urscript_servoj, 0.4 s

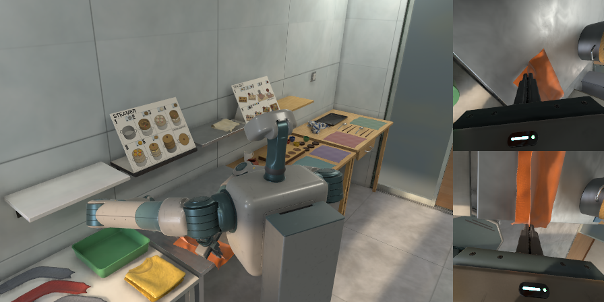R joints 75 -11 -118 102 70 -102 -89, 409 33 39, 27 -47 -84, 41 -73 54, 2. L joints 73 42 -102 86 109 -43 -147, 628 161 38, 2 -55 -83, 7 -83 55, 2. Torso joints 795. Base. Camera -769 562 1126, 83 -39 -40, -42 -91 1
servoj([1.3114, -0.1924, -2.0652, 1.7793, 1.2164, -1.7837, -1.5518]) # right
rq_move(251) # right
servoj([1.2675, 0.7379, -1.7848, 1.4968, 1.9111, -0.7560, -2.5702]) # left
rq_move(251) # left
set_torso([0.795])
set_base([0.000, 0.000, 0.0000])

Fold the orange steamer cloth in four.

servoj([1.2910, -0.2231, -2.0857, 1.7361, 1.2124, -1.7946, -1.5530]) # right
rq_move(255) # right
servoj([1.2276, 0.7507, -1.7579, 1.4822, 1.9260, -0.7460, -2.6617]) # left
rq_move(255) # left
set_base([0.000, 0.000, -0.0001])
